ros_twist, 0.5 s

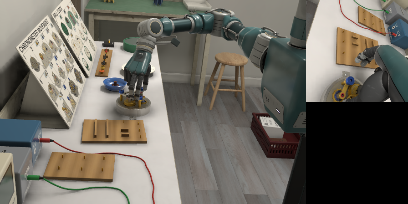R 445 -279 89, -1 0 -100, 46 89 -1, 79, tips 15 1 125, 23 95 126, 6 95 125, -10 40 66, -22 40 60. Camera 600 920 623, -15 -89 -43, -99 13 8

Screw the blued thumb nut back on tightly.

twist: {linear: {x: -0.001, y: 0.001, z: -0.001}, angular: {x: 0.01, y: 0.00, z: 1.18}}
gripper: {position: 0.063}
thumb: {thumb_x: 0.000, thumb_y: 0.009, thumb_z: 0.000}
index: {index_x: 0.000, index_y: -0.015, index_z: 0.000}
middle: {middle_x: 0.000, middle_y: -0.017, middle_z: 0.000}
ring: {ring_x: 0.000, ring_y: 0.000, ring_z: 0.000}
little: {little_x: 0.001, little_y: -0.002, little_z: 0.000}
